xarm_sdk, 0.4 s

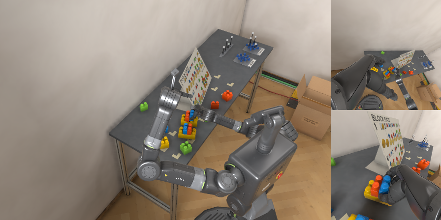R 597 -170 88, 45 23 -86, 61 -79 11, 50, tips 14 15 124, 21 80 125, 4 81 125, -13 74 121, -28 76 109. L 374 163 637, 0 -82 -58, -93 -21 30, 96, tips 15 12 123, 21 -106 124, 4 -106 125, -13 -107 122, -28 -104 102. Base. Camera -334 830 1540, 53 -44 -72, -64 -77 0
right.set_servo_cartesian([596.5, -169.9, 88.0, 172.6, -29.4, 41.5])
right.set_gripper_position(445)
right.move_thumb(14.4, 15.2, 124.1)
right.move_index(20.8, 80.2, 125.3)
right.move_middle(3.7, 80.6, 125.2)
right.move_ring(-12.5, 73.5, 121.5)
right.move_little(-27.6, 76.3, 108.9)
left.set_servo_cartesian([374.1, 162.6, 636.9, 152.4, -49.2, -55.5])
left.set_gripper_position(850)
left.move_thumb(15.0, 12.0, 123.1)
left.move_index(21.1, -105.7, 124.2)
left.move_middle(4.0, -106.2, 125.3)
left.move_ring(-12.6, -106.9, 121.5)
left.move_little(-28.1, -104.4, 102.2)
base.move(0.0, 0.0, 0.0)

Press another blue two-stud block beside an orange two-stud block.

right.set_servo_cartesian([596.4, -168.9, 78.0, 172.6, -29.4, 41.4])
right.set_gripper_position(312)
right.move_thumb(15.9, 39.1, 119.2)
right.move_index(20.7, 65.6, 123.3)
right.move_middle(3.9, 72.5, 123.5)
right.move_ring(-12.6, 74.1, 121.4)
right.move_little(-27.6, 76.3, 108.8)
left.set_servo_cartesian([374.5, 162.7, 636.8, 152.5, -49.2, -55.6])
